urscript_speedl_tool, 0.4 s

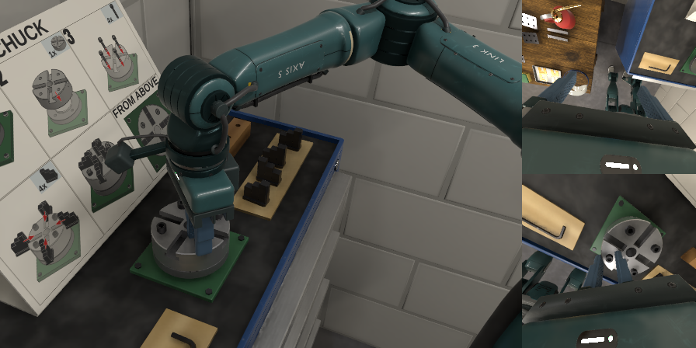R -51 474 458, 0 100 0, -40 0 92, 22. L -169 266 88, 0 100 0, 38 0 92, 110. Base. Camera 552, 4 63 78, 100 -6 0

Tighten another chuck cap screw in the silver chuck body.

speedl(in_tool([0.000, 0.000, 0.000, 0.00, 0.00, -0.01]), a=5) # right
rq_move(255) # right
speedl(in_tool([0.000, 0.000, 0.000, 0.00, 0.00, 0.00]), a=5) # left
rq_move(0) # left
set_base([0.000, 0.000, 0.000])
